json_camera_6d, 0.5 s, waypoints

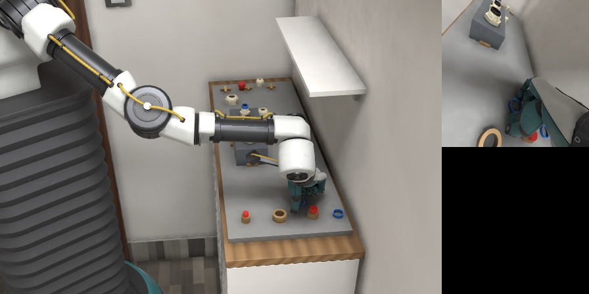R 189 135 1229, 4 84 54, 39 -51 77, 23, tips 17 20 107, 16 74 108, 6 43 74, -10 40 66, -21 39 59. Base. Camera 796, -3 -84 -54
{"arm": {"position": [0.189, 0.135, 1.229], "rotation": [-0.922, -0.176, 0.346, 0.386, -0.513, 0.767], "gripper": 0.023, "thumb": [0.017, 0.020, 0.107], "index": [0.016, 0.074, 0.108], "middle": [0.006, 0.043, 0.074], "ring": [-0.010, 0.040, 0.066], "little": [-0.021, 0.039, 0.059]}, "base": [0.000, 0.000, 0.000]}

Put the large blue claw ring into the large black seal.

{"arm": {"position": [0.189, 0.135, 1.229], "rotation": [-0.922, -0.176, 0.346, 0.386, -0.512, 0.767], "gripper": 0.017, "thumb": [0.017, 0.022, 0.107], "index": [0.017, 0.068, 0.108], "middle": [0.006, 0.043, 0.073], "ring": [-0.010, 0.040, 0.066], "little": [-0.022, 0.039, 0.060]}, "base": [0.000, 0.000, 0.000]}
